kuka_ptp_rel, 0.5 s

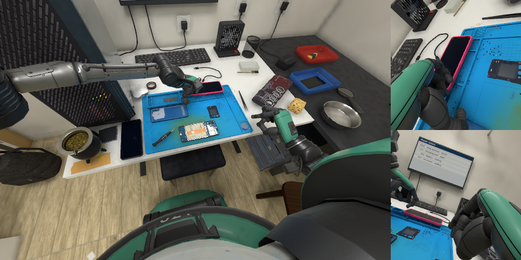R joints -60 35 30 134 -154 -20 -149, 363 -315 101, 75 33 -57, 63 -8 77, 0, tips 21 44 81, 18 47 124, 6 44 74, -10 40 66, -22 39 59. L joints 98 11 -108 78 76 -34 33, 552 -129 45, -4 -9 -100, -69 72 -3, 33, tips 16 -14 109, 15 -80 110, 6 -43 74, -10 -40 66, -21 -39 60. Torso joints 204. Camera 146 -19 475, 49 -16 -86, -25 -97 4

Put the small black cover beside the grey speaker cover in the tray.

R: PTP_REL {A1 -0.22, A2 0.37, A3 -0.05, A4 -0.08, A5 1.09, A6 -0.21, A7 -0.98}
L: PTP_REL {A1 -4.09, A2 -4.92, A3 5.66, A4 -6.56, A5 15.06, A6 -3.68, A7 -32.42}
L: GRIP(32.7)
